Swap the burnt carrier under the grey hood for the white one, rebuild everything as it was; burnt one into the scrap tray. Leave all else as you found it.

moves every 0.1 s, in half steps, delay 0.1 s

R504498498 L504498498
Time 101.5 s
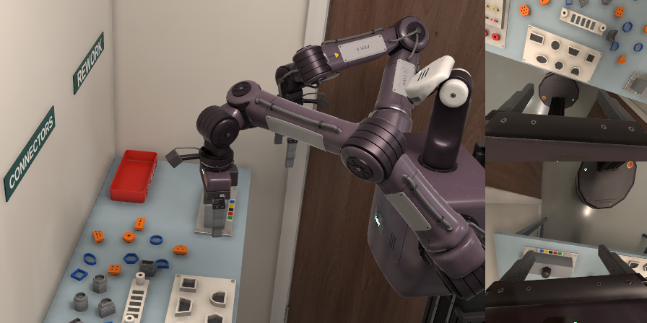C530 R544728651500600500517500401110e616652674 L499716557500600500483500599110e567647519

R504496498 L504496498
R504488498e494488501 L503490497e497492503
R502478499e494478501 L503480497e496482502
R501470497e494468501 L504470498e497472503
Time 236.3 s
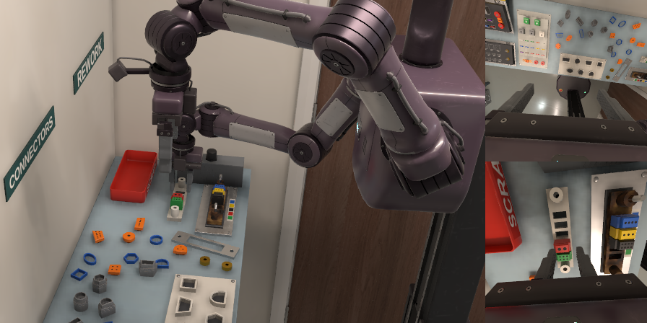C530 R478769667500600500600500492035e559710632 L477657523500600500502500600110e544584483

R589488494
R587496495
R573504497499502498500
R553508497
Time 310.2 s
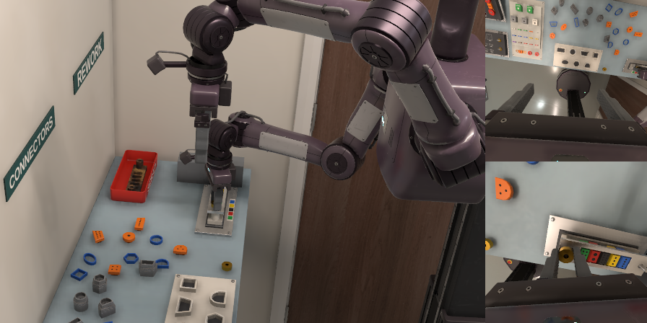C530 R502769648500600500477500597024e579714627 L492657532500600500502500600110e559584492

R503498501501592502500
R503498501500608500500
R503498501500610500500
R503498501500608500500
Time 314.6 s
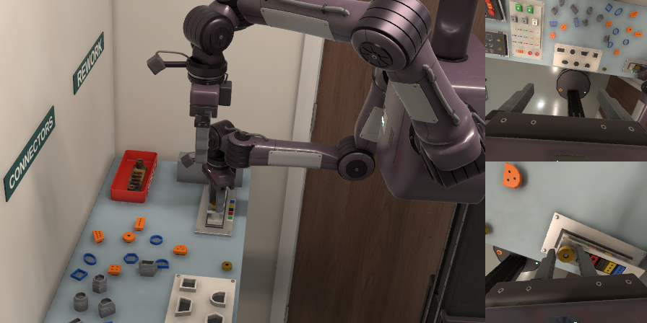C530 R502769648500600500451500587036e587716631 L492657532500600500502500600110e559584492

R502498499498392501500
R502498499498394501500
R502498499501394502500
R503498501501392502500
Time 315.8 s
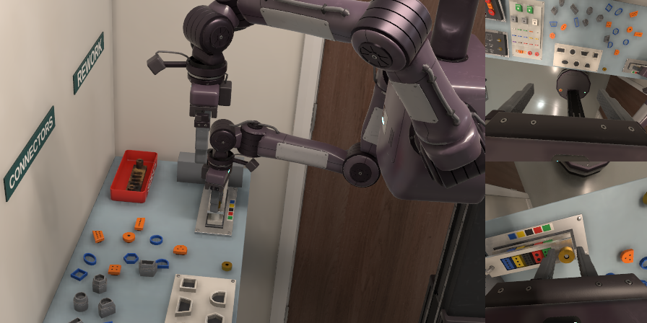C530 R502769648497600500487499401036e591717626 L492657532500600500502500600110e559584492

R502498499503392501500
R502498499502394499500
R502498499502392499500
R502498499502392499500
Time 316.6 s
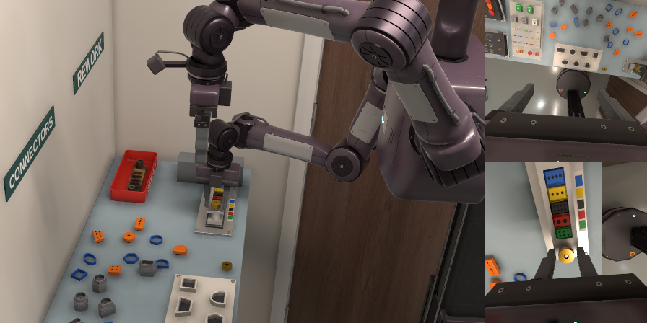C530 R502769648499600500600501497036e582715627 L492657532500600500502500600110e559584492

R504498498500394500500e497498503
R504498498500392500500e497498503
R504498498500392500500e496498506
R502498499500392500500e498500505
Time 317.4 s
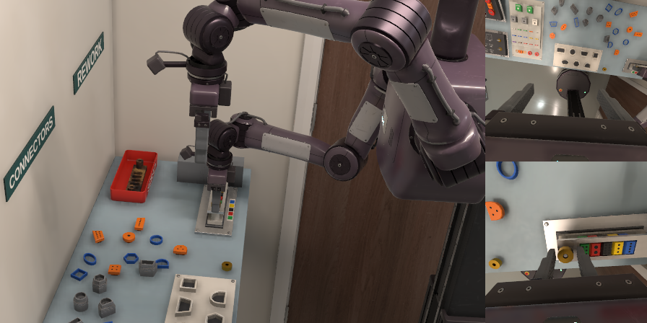C530 R502769648500600500496500600036e580714627 L492657532500600500502500600110e559584492

hold
hold
hold
R502496499501500502500
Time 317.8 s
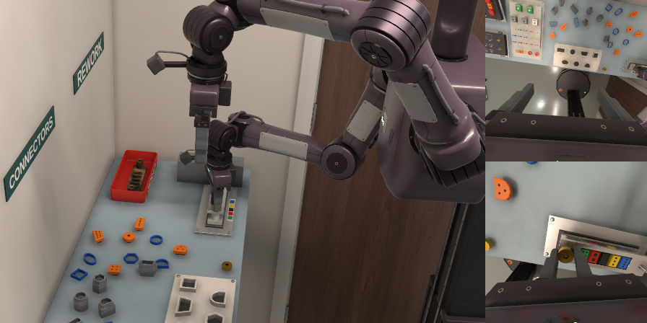C530 R502769648500600500478500597024e579714627 L492657532500600500502500600110e559584492

hold
hold
hold
R503496501500546500500
R503496501500592500500
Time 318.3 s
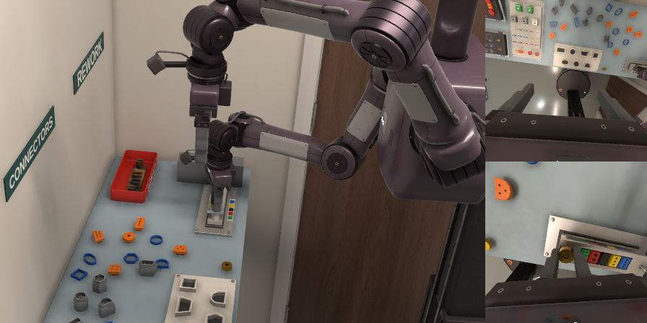C530 R502769648500600500477500597024e579714628 L492657532500600500502500600110e559584492

R503496501500608500500
R503496501500608500500
R503496501500608500500
R503496501500608500500
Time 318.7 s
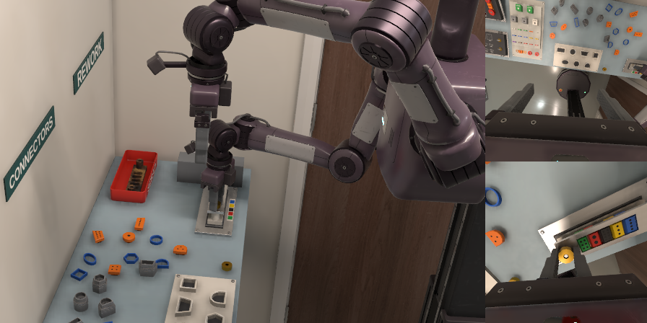C530 R502769648500600500551500586024e584715627 L492657532500600500502500600110e559584492

R503496501500608500500
R503496501500608500500
R503496501500608500500
R503496501500608500500
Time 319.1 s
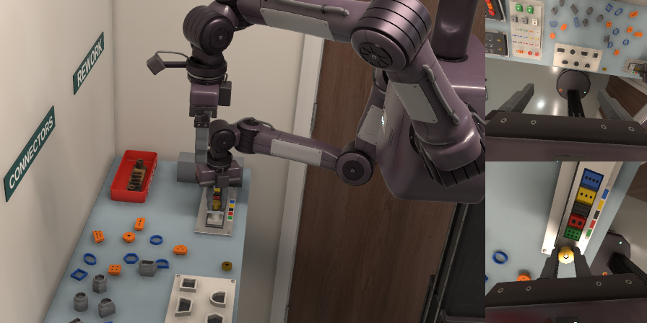C530 R502769648500600500598500521024e588716626 L492657532500600500502500600110e559584492

R503496501500608500500
R503496501500608500500
R503496501500608500500
R503496501501608502500
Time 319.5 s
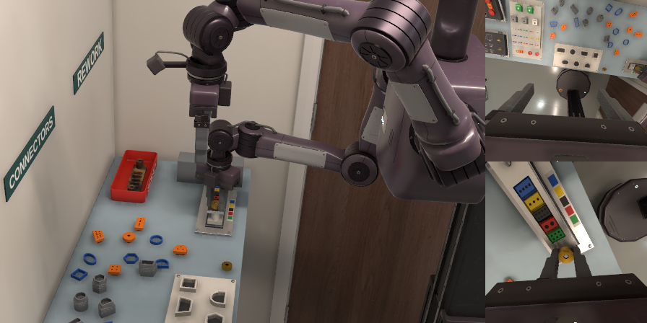C530 R502769648500600500581500442024e591717627 L492657532500600500502500600110e559584492

R503496501499608503500
R503496501500608504500
R503496501502608504500
R503496501502608504500
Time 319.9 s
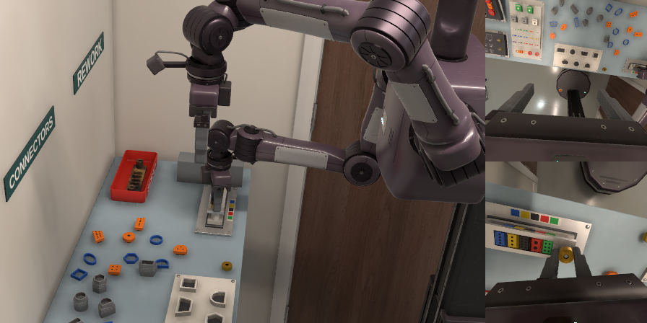C530 R502769648499600500511500401024e592717628 L492657532500600500502500600110e559584492

R503496501499608503500
R503496501499608503500e478496509
R503496501499608503500
R503496501499608503500
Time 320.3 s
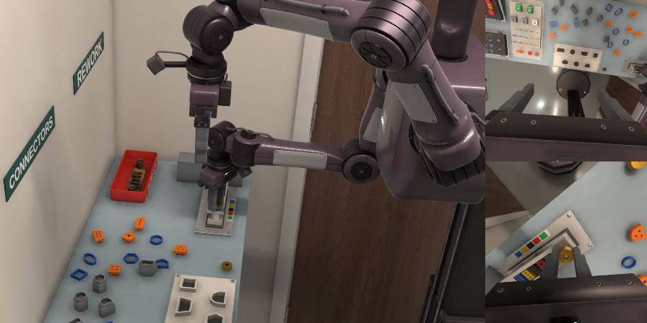C530 R502769648499600502434500425024e590716630 L492657532500600500502500600110e559584492

R503496501498606501500
R503496501496608502500
R503496501496608502500
R502496499496608502500
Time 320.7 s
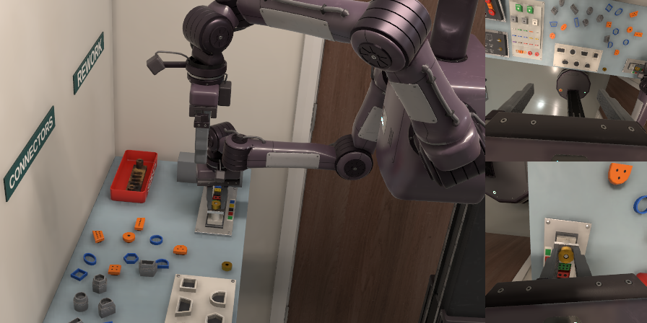C530 R502769648500600502400500498024e585715632 L492657532500600500502500600110e559584492

R502496499498608501500e481494497
R502496499498608501500e491498495
R503496501498608501500e494500496
R503496501498608501500e494500496
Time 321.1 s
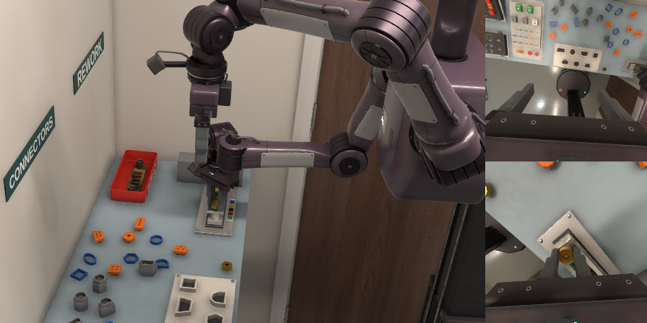C530 R502769648500600501431500573024e582714632 L492657532500600500502500600110e559584492

R503496501498608501500e494498496
R503496501500608500500e494498496
R503496501501608502500e494500496
R503496501501600502512e495500498
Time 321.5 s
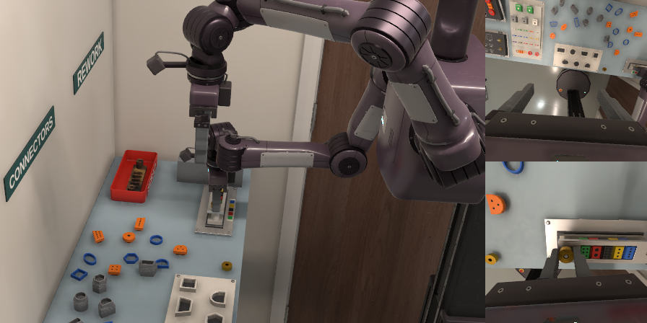C530 R502769648500600500508500600024e582714632 L492657532500600500502500600110e559584492

R503496501500562500500
hold
hold
hold
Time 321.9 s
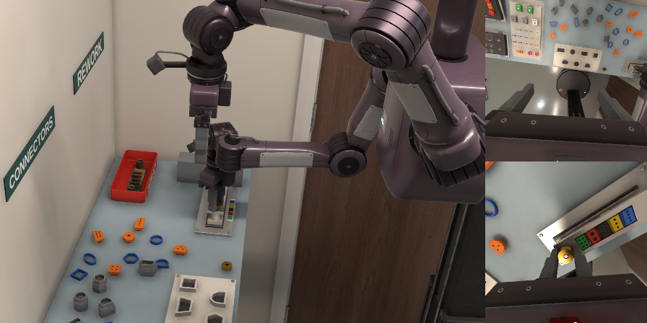C530 R502769648500600500553500585032e581714632 L492657532500600500502500600110e559584492

hold
R501500497500492500500
R501500497500454500500
R504498498500412500500
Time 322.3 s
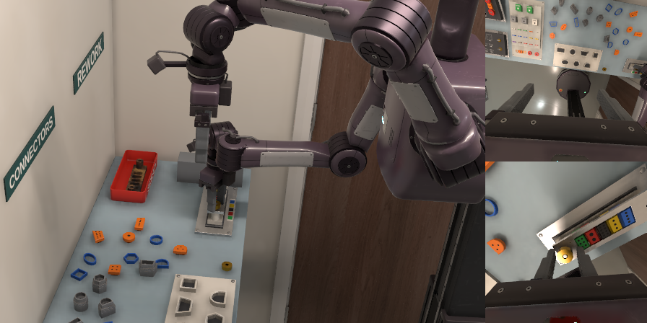C530 R502769648500600500551500586036e581714632 L492657532500600500502500600110e559584492

R504498498500394500500
R504498498499392503500
R504498498498392501500
R503498501500394500500
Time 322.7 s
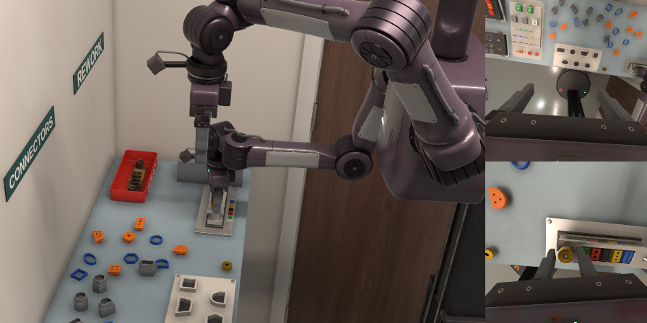C530 R502769648500600500479500598036e586716631 L492657532500600500502500600110e559584492

R501498502501394502500
R502498499501392502500
R502498499500392500500
R502500499500394500500
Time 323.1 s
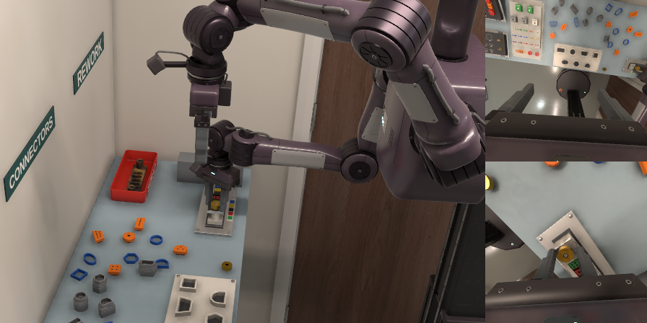C530 R502769648500600500414500551036e590716629 L492657532500600500502500600110e559584492

R502498499500392500500
R502498499500392500500
R502498499501394502500
R504500498501394502500
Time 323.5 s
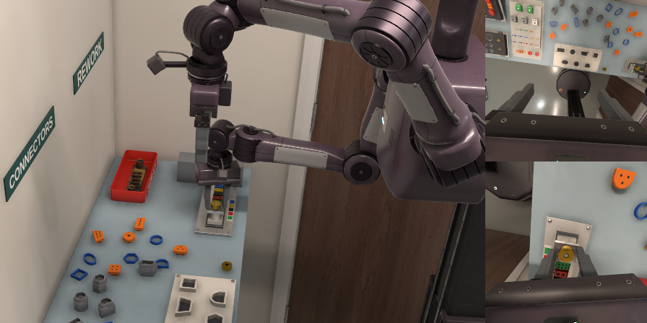C530 R502769648500600500405500470036e591717628 L492657532500600500502500600110e559584492

R504500498501392502500
R502498499501392502500
R500498500501392502500
R500498500501392502500
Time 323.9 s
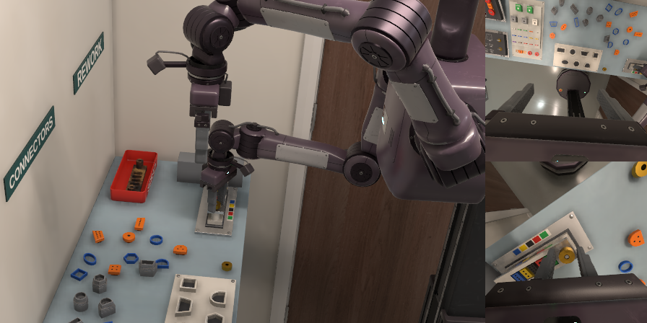C530 R502769648498600500457499410036e591717627 L492657532500600500502500600110e559584492

R502498499501392502500
R504498498503392501500
R502498499503394501500e470494506
R502498499502392499500
